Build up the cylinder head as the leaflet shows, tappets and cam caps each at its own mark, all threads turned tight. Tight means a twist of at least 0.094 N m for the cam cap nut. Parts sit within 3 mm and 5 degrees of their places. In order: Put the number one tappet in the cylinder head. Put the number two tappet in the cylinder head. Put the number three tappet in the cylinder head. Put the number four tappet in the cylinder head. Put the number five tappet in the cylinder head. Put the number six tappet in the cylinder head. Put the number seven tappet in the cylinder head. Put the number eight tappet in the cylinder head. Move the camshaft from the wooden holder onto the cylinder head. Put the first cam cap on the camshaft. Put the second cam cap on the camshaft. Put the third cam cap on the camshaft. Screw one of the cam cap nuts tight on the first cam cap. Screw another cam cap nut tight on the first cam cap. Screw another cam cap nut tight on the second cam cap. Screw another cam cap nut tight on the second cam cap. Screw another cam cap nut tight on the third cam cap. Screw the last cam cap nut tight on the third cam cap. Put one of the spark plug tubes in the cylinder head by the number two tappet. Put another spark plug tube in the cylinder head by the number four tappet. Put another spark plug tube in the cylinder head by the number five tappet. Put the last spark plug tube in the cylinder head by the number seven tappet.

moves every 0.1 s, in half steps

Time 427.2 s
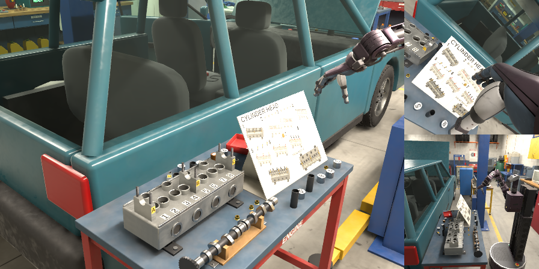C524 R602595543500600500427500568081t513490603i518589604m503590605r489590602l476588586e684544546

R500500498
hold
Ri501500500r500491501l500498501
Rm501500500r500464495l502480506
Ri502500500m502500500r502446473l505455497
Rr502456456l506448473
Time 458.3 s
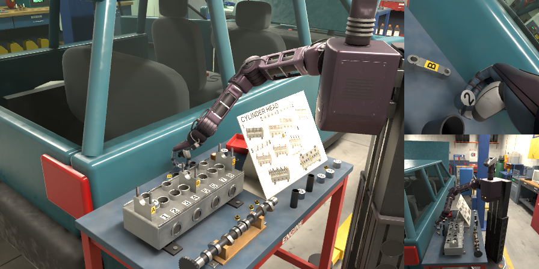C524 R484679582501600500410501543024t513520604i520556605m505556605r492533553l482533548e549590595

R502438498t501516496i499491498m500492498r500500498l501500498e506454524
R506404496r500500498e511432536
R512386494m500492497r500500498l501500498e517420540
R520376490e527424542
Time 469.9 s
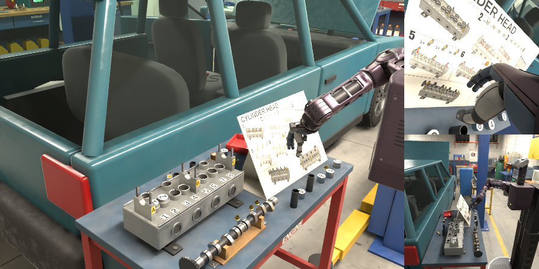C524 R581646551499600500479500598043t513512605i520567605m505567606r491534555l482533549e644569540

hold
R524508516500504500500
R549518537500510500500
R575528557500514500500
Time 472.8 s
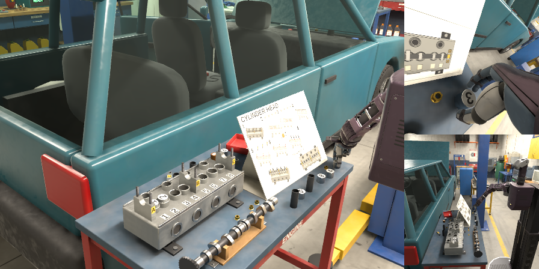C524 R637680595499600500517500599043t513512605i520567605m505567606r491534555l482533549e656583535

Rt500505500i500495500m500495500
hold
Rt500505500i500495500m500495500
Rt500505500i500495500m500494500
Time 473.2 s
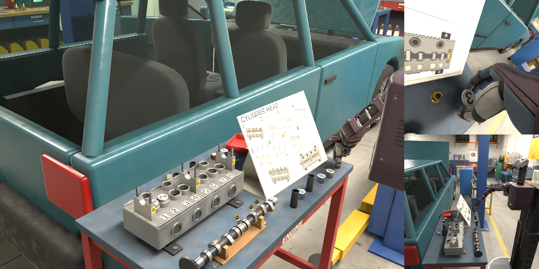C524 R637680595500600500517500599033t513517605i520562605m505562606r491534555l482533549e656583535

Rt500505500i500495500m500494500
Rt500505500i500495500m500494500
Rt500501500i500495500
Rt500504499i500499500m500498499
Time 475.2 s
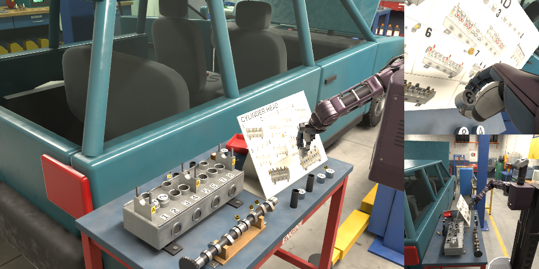C524 R591652566500600500478500598024t513521604i520557605m506557605r492534548l482534543e655572537

R395464434500474500500
R397466434500474500500
R397466434500476500500e428496513
R397466436500476500500e424490511
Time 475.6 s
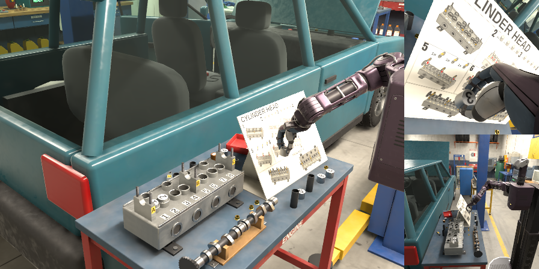C524 R571646553500600500462500593024t513521604i520557605m506557605r492534548l482534543e643572540

R397464436500474500500e420490507
R397464434500474500500e416488503
R397466434500474502500e416486499
R397466434500476502500
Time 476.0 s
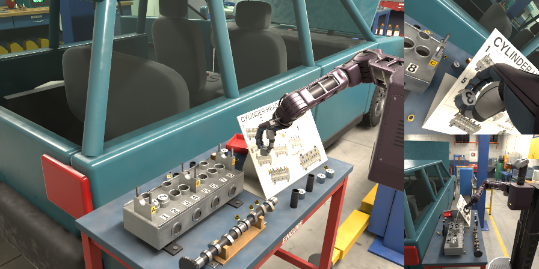C524 R552639541500600500447500585024t513521604i520557605m506557605r492534548l482534543e627570541

R397464434500476500500
R397464434500476500500
R397464434500474500500e414486479
R399464434500474500500e412480473
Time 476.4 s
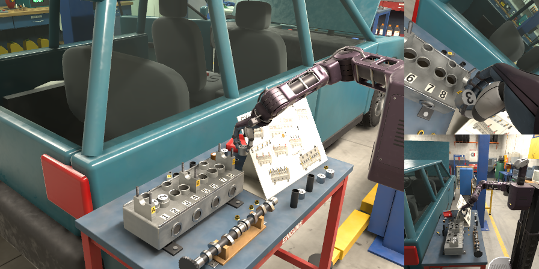C524 R532633529500600500434500575024t513521604i520557605m506557605r492534548l482534543e610568538

R397464432500474500500e411478467
R399466434500474500500
R399464434500476502500
R399464434500476502500
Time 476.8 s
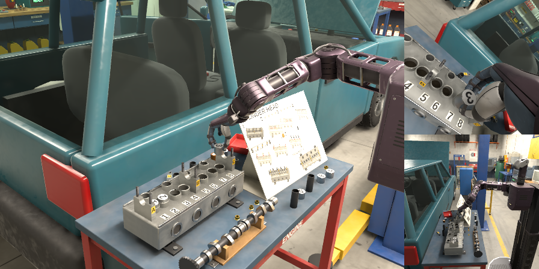C524 R513626517501600500423500563024t513521604i520557605m506557605r492534548l482534543e593564530

R399466434500474502500
R397472434500472502500e421492439
R397486434500472500500
R405516438502476500500
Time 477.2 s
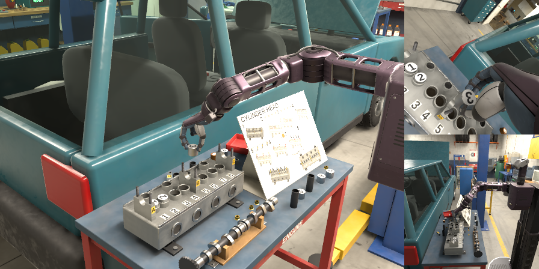C524 R493622505501600500412501548024t513521604i520557605m506557605r492534548l482534543e578563519

R419554447502480502500
R445588463502488502500
R470606480500494502500e475586452
R490600492e493588466
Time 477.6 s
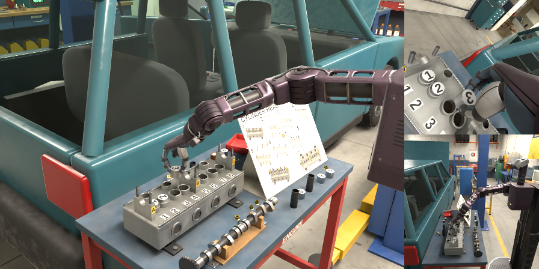C524 R483638498501600500409501542024t513521604i520557605m506557605r492534548l482534543e569575506

R500582498e502578476
R504550500e504548486
Re504522496
hold
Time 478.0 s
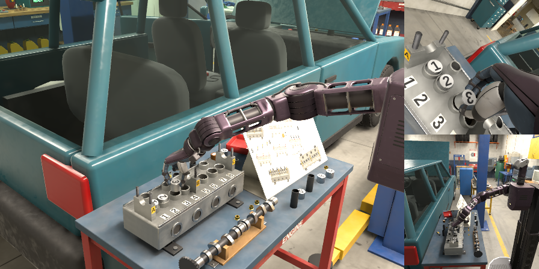C524 R483647498500600500409500542024t513521604i520557605m506557605r492534548l482534543e569585503

hold
hold
R498504504500500502500
R496508508500500504500
R496510506e502518494
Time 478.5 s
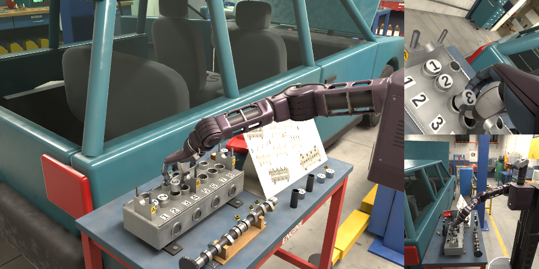C524 R483648499499600500409499542024t513521604i520557605m506557605r492534548l482534543e569586503

R500508502e502518494
R502512498e504518494
R502518498
R500524498
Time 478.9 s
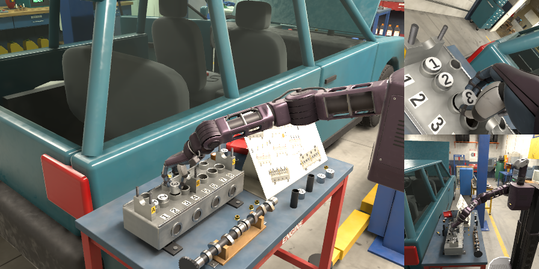C524 R483651499498600500409499542024t513521604i520557605m506557605r492534548l482534543e570590501

R500522498
R502516500
hold
hold
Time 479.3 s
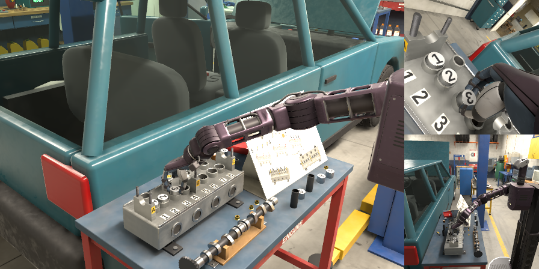C524 R483654499498600500409499542024t513521604i520557605m506557605r492534548l482534543e569591500

hold
Rt501511498i500494499m499494499r500501500l500501499
R500500498t500504500i500498500m500498500l500501500
Rt500499500i500501500m500501500r500499500l500500501
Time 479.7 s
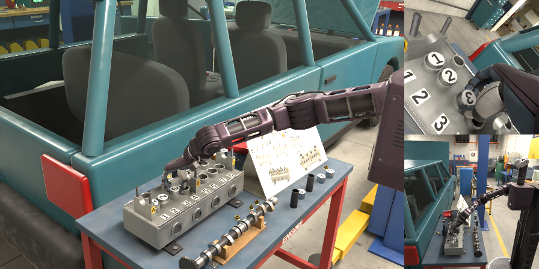C524 R483654499498600500409499542024t513521604i520557605m505557606r492535548l482535543e569591500

Rt500497500i499503500m501503500r500499500l500499501
Rt500496500i500505500m500505500l500499500
Rt500492500i500508500m500510500r500500503l500500501
Rt500494500m500507500r500499503l500500501
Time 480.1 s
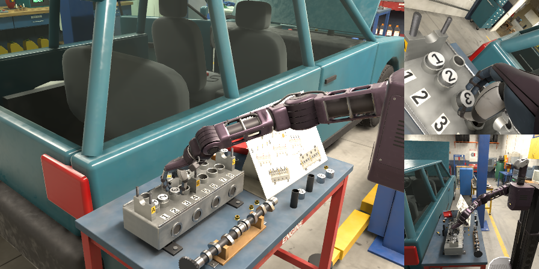C524 R483654500498600500409499542032t513517605i520561606m506561606r492534548l481534544e569591500

Rr500500506l501499505
hold
Rl500500503
Rr500500502l500500501
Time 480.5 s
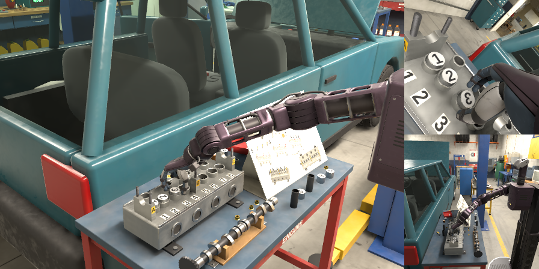C524 R483654499498600500409499542043t513512605i520567606m506567606r492534554l482534548e569591500

Rl500500501
R502492498l501499502
R502466498
R506434502
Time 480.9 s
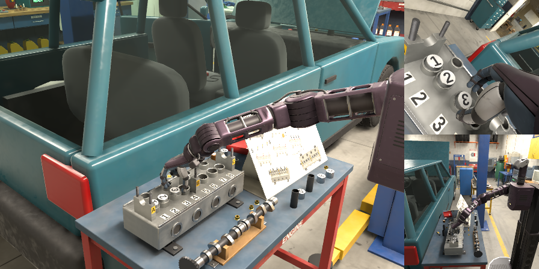C524 R483652499498600500409498542043t513512605i520567606m506567606r492533555l482533550e570590501

R518408508
R538396519500502498500e533442571
R567416533502510496500e551448581
R591448545504516492500e561462579
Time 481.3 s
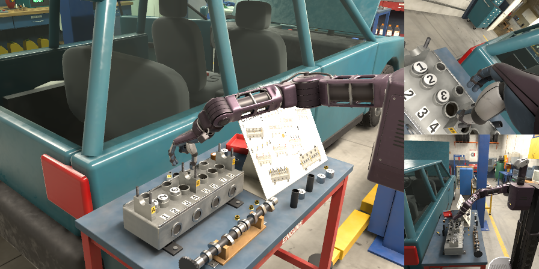C524 R491634504499600501411499545043t513512605i520567605m506567606r492533555l483533550e575581513

R607486554506520492500e575484575
R611508556506520492500
R613524556506520492500
R611528556504518490500e577496551
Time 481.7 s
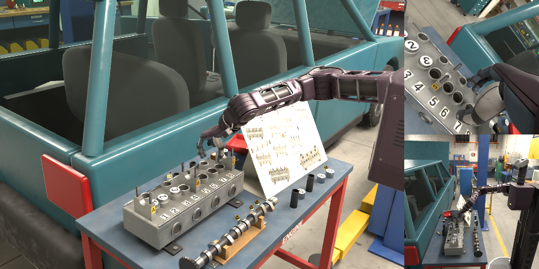C524 R512635516504600505417501556043t513512605i520567605m506567606r492533555l483533550e590580526

R611530556504518490500e577484547
R611528556506518492500e575482541
R613530556506518492500e577478537
R611528556506518492500e578484531
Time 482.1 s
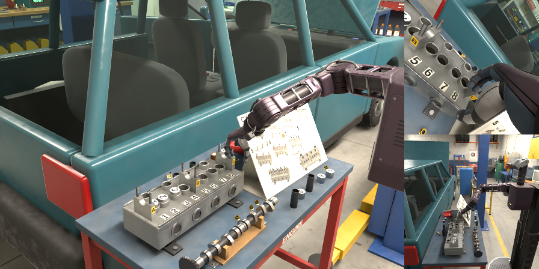C524 R530640526509599507423502564043t513512605i520567605m506567606r492533555l483533550e605577535

R609526556504518492500e580492525
R609528556506518492500e586500521
R611528558506518492500
R611528556506518492500
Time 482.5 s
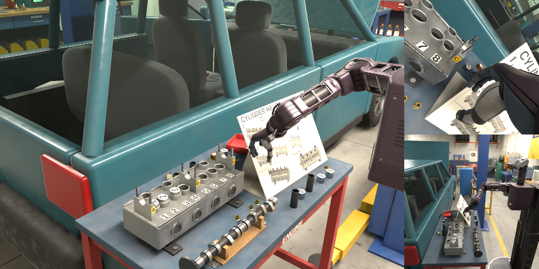C524 R554646539515598510433503574043t513512605i520567605m506567606r492533555l483533550e621576539

R609526556504518492500
R609528556506518492500
R609528556506518492500e582494499
R609528558506518492500
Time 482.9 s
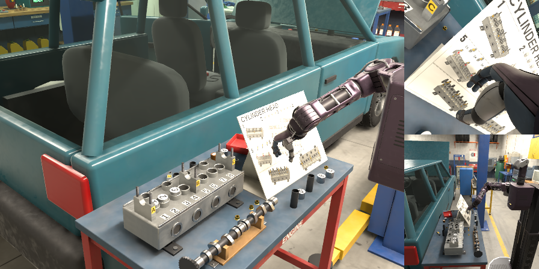C524 R572651548520597511441503580043t513512605i520567605m506567606r492533555l483533550e637577540

R607526558506518492500
R609528556506518492500
R609526558506516494500
R609528556506516494500
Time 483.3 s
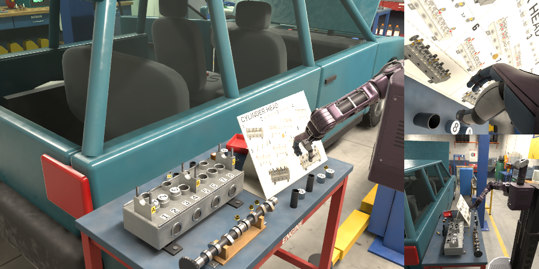C524 R596656561526596512451502587043t513512605i520567605m506567606r492533555l483533550e651576538

R609526558506518494500
R609528556506518492500
R607532556506518492500
R597540552506518492500
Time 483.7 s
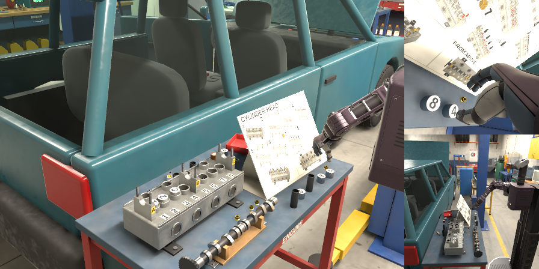C524 R617663573532594512462501593043t513512605i520567605m506567606r492533555l483533550e662576535

R567552537
R538558519
R512542504
hold
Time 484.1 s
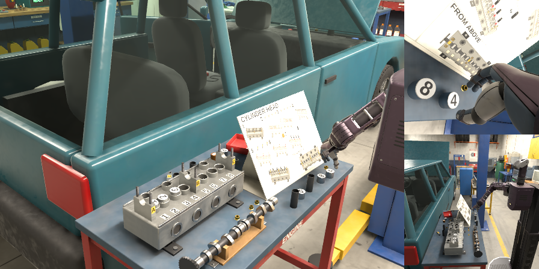C524 R624672577534593512466501594043t513512605i520567605m506567606r492533555l483533550e661580534

hold
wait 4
R498498500
hold
hold
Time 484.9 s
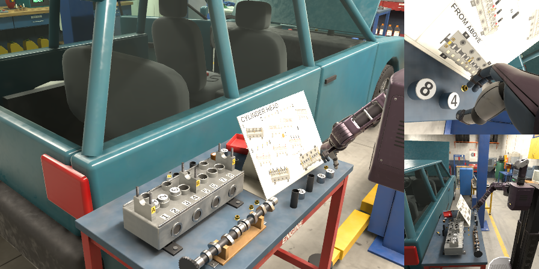C524 R624672577534593512466500594043t513512605i520567605m506567606r492533555l483533550e661580534

R498500498
hold
R498502496
R502516494e488502504
R502532490502500500500
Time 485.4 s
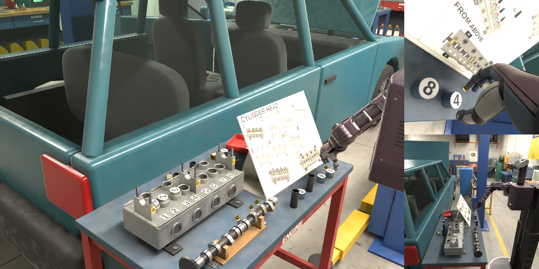C524 R624673576534593512466501594043t513512605i520567605m506567606r492533555l483533550e660580535

R502540492
R500540494
R500526498
hold
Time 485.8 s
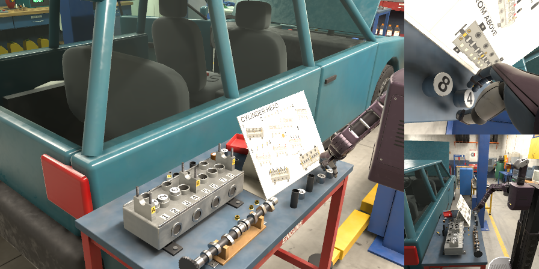C524 R624680576534593513466500594043t513512605i520567605m506567606r492533555l483533550e656584535

hold
hold
Rt500505500i500495500m500494500
hold
Rt500505500i500494500m500494500
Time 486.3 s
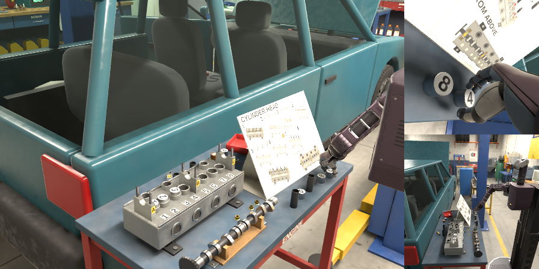C524 R624680576533593513466500594034t513515605i520562606m506562606r492533555l483533550e656584535

Rt500505500i500494500m500494500
Rt500505500i500494500m500494500
Ri500494500m500494500
Rt500500499i500499500m500494500
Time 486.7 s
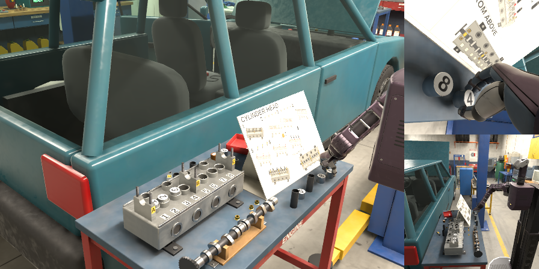C524 R624680576533593513466500594026t513518605i520557606m506556606r492533555l483533550e656584535

Rt500504499i500497499m500498499
Rt501511498i499495499m499497498r500501498l500500498
Rt501518496i499493498m499495497r500500497
R498494498i499493498
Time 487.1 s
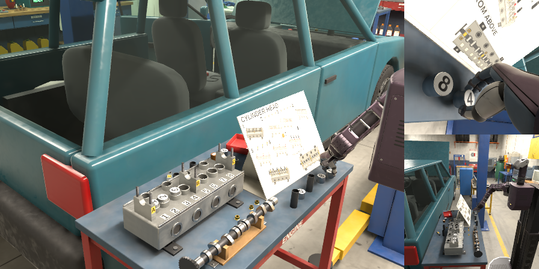C524 R624680576533593513466500594024t513520604i520557606m505555605r492534553l482533549e656584535

R492472494t501516496i499491497m500492497r500500498l501500498
R480448488500496498500r500500498
R452436473500486498500r500500498l501500498
R423440459500474500500r500500498l500500498
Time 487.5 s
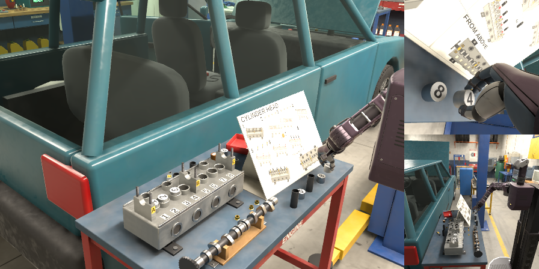C524 R618671572533593514460500592024t513520604i520556605m505555605r492534551l483533547e659580535

R405448450500468500500
R399454448500466500500r500500498l500500498
R399456446500466500500e464490513
R399458446500466500500e458494513
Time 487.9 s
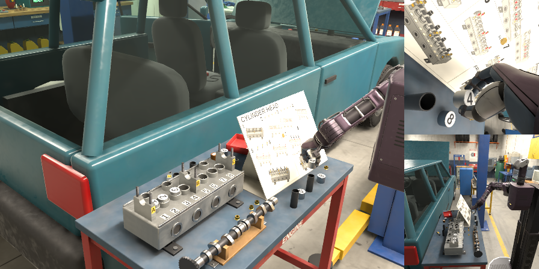C524 R600662563529593522441500581024t513520604i520556605m505555605r492533549l483533545e655579536

R397458444500466500500r499501499l500501499e456494513
R399458444500466500500e454498511
R399456446500466500500e446490513
R399458446500466500500
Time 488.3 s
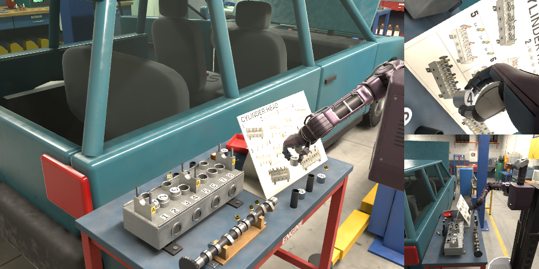C524 R580654553524593528425500566024t513520604i520556605m505555605r491534548l482534544e645578539

R399458446500466500500r500501499l500501499
R399458444500466500500
R399456446500468500500
R399456446500470500500e426480503
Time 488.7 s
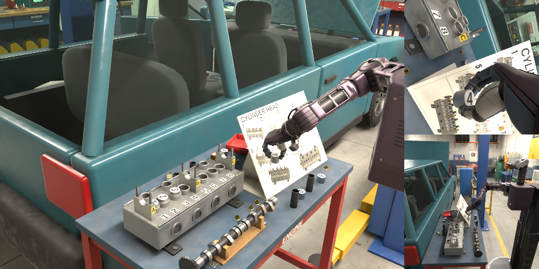C524 R561647543518593532412500548024t513520604i520556605m505555605r492535547l482535543e633576540

R399456446
R399458446500492500500
R399458446
R399456446e402482478
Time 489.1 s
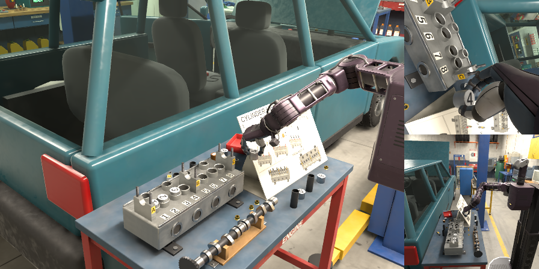C524 R542639533516593533409500542023t513520604i520556605m505555605r492535547l482535543e615574539

R399456446e391458468
R399456446e391442460
R399456446r500501499
R399456446
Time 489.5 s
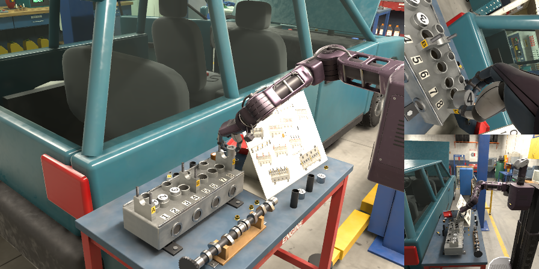C524 R522631523516593533410500543023t513520604i520556605m505555605r492535547l482535543e594565531

R401458446
R399458446
R397464444
R397478444
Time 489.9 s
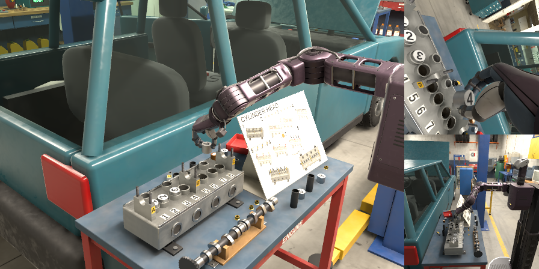C524 R505624515516593533410501543023t513520604i520556605m505555605r492536547l482535543e579564519

R405510448500498502500
R417546455
R444584471e455576427
R470604484e481596444
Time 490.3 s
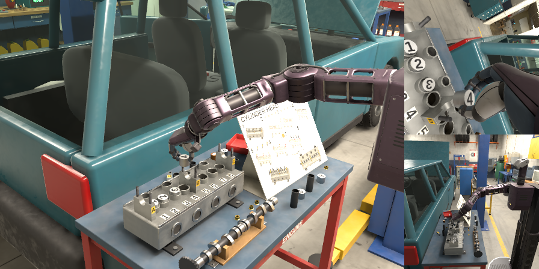C524 R488634506516593532409501542023t513520604i520556605m505555605r492536547l482535543e566573503

R492600496e501594464
R502580500e502578472
R504546502e506546486
hold
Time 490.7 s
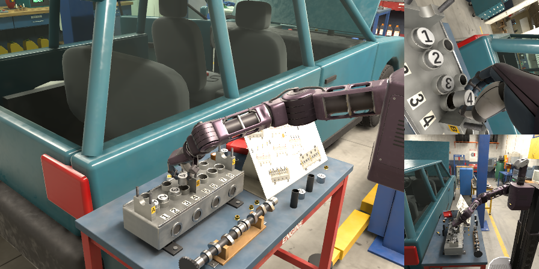C524 R488647505516593533409500542023t513520604i520556605m505555605r492536547l482535543e566587497

hold
R502500498
hold
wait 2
R504498498
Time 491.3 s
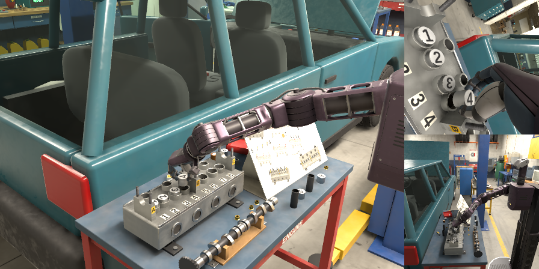C524 R488647505515593533409500542023t513520604i520556605m505555605r492536547l482535543e567588497

hold
hold
hold
R502504504496500502500
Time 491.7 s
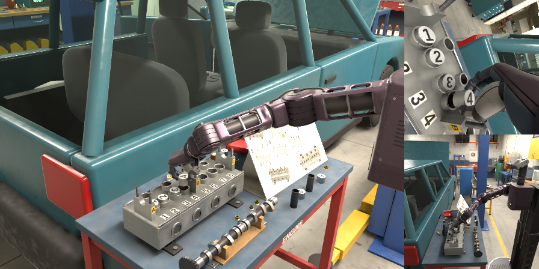C524 R488647505515593533409500542023t513520604i520556605m505555605r492536547l482535543e567588498

R502510508494500502500
R502512508
R502510504
R502510498
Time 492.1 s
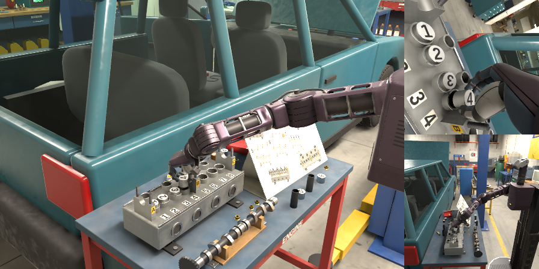C524 R489650507515594530409501542023t513520604i520556605m505555605r492536547l482535543e568589498

R502516498
R500522498
R500522498
R502516498
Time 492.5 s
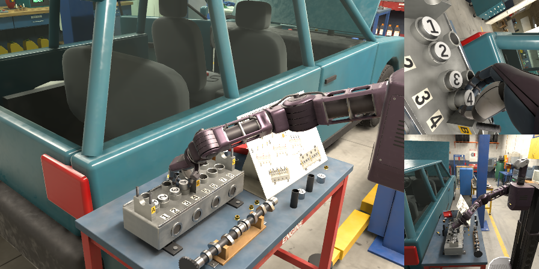C524 R489654507515594530409501542024t513520604i520556605m505555605r492536547l482535543e567591496

hold
hold
Rt501512497i499494498m500495498
Rt500504499i499498499m500498499
Rt500499500i500501500m500501500
